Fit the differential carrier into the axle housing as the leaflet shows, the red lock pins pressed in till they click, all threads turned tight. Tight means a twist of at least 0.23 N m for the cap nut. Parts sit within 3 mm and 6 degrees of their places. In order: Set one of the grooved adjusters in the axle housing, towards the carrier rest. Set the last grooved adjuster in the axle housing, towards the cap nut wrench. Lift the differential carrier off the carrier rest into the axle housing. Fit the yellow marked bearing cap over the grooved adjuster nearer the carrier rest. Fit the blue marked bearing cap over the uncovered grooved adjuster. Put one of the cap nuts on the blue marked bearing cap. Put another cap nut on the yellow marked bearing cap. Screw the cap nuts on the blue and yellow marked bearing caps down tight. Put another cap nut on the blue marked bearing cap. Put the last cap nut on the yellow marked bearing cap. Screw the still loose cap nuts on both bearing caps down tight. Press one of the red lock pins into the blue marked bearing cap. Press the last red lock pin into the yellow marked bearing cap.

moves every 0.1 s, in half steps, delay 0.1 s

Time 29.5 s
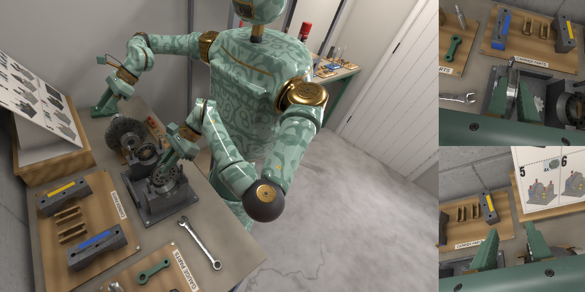C543 R408611396442570458442500582040e422584489 L467627348445574462443499582015e532598307

hold
hold
hold
L500518502
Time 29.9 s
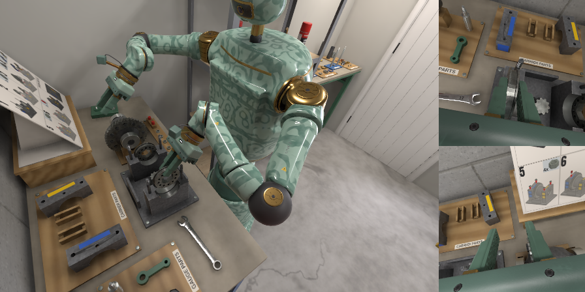C543 R408611396442570458442500582040e422584489 L469627346445574461443500582015e535597306

L500538502
L500548502
L502546502
L504542501
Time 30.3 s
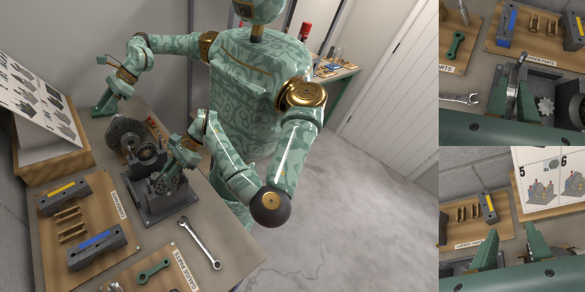C543 R408611396442570458442500582040e422584489 L468637346445574461442500582015e538604307

L502534500
L502520500
hold
hold
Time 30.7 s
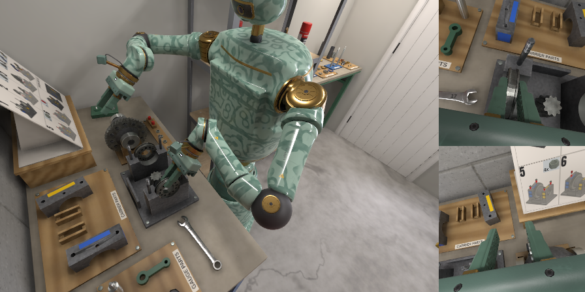C543 R408611396442570458442500582040e422584489 L468641346445574461442500582015e539606308

R517514467513488484500 L500502500500500500525
R534528433528476465500 L500496500
R548538406542468453500 L498466502
R554540397549464449500 L494434509502498498500
